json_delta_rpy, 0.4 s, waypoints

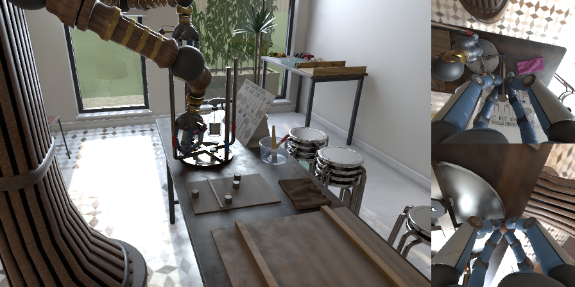R 522 122 67, -23 -8 -97, -88 45 17, 18, tips 0 -19 178, 19 0 179, 0 19 179, -18 0 178. L 571 314 423, 0 0 -100, -82 57 0, 14, tips 0 16 179, 17 1 179, 0 -17 180, -17 0 179. Base. Camera 301 -1199 685, 24 88 -40, 96 -26 1

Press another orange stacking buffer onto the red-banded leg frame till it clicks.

{"right": {"position": {"x": 0.2, "y": -0.2, "z": 14.3}, "rotation": {"roll": 0.0, "pitch": -0.1, "yaw": 0.0}, "grip": 0.16, "thumb": {"thumb_x": 0.0, "thumb_y": -6.5, "thumb_z": 0.1}, "index": {"index_x": 6.7, "index_y": -0.1, "index_z": -0.1}, "middle": {"middle_x": 0.0, "middle_y": 6.9, "middle_z": 0.0}, "ring": {"ring_x": -6.9, "ring_y": 0.0, "ring_z": 0.0}}, "left": {"position": {"x": 0.0, "y": 0.0, "z": 0.1}, "grip": 0.00, "thumb": {"thumb_x": -1.0, "thumb_y": -12.0, "thumb_z": -7.0}, "index": {"index_x": -14.1, "index_y": -0.1, "index_z": -7.9}, "middle": {"middle_x": -0.1, "middle_y": 18.0, "middle_z": -10.0}, "ring": {"ring_x": 15.9, "ring_y": 0.1, "ring_z": -8.9}}, "base": {"forward": -0.1, "left": 0.0, "turn_left": 0.0}}
